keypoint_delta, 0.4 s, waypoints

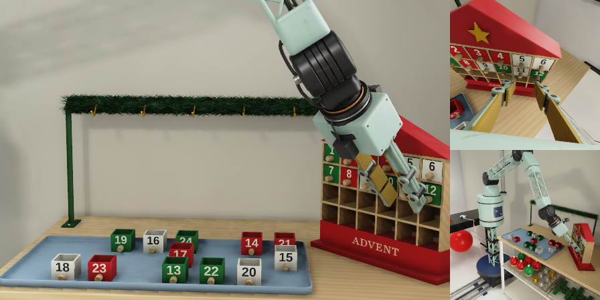R 336 283 1302, 52 74 42, 63 0 -78, 54. Base. Camera 448, 0 15 99, 100 -1 0

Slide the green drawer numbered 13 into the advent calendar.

R503500502500501500499500500 B500500500
